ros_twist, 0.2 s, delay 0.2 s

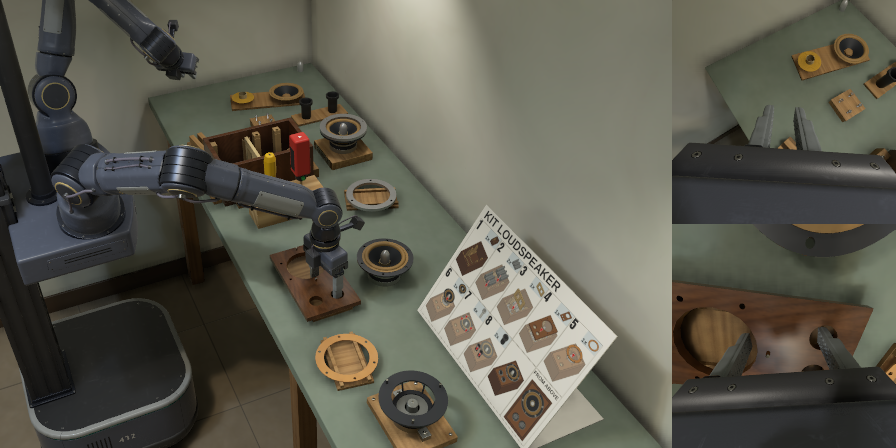R 511 -529 830, 0 0 -100, 20 -98 1, 79. L 435 240 1017, 42 54 -73, 78 -62 0, 24. Base. Camera -44 -1750 2109, 33 70 -63, 90 -43 0

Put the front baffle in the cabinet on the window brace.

right_twist: {linear: {x: -0.001, y: -0.002, z: -0.001}, angular: {x: 0.00, y: 0.00, z: 0.00}}
right_gripper: {position: 0.053}
left_twist: {linear: {x: 0.000, y: 0.000, z: 0.000}, angular: {x: 0.00, y: 0.00, z: 0.00}}
left_gripper: {position: 0.024}
cmd_vel: {linear: {x: 0.000, y: 0.000}, angular: {z: 0.00}}
